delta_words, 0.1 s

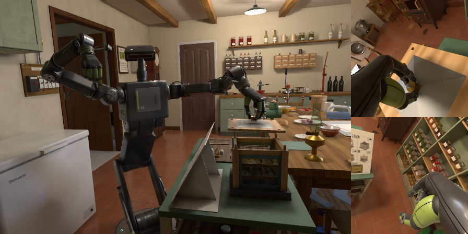R -334 27 1014, 0 100 0, 52 0 -86, 22, tips 15 21 124, 15 72 125, 6 43 74, -10 40 66, -21 39 60. L 352 198 1070, -1 100 2, -73 -2 68, 16, tips 15 -30 124, 24 -61 126, 6 -61 125, -10 -43 56, -22 -42 51. Base. Camera 514, -1 17 99, 100 4 0

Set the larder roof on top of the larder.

R left 1 tipaway 0 close 1t500500500i500500500m500500500r500500500l500500500 L right 2 down 6 near 43 tipnear 1 tipright 1 close 15t502483495i499510497m500506498r500500500l500500500 B500500500
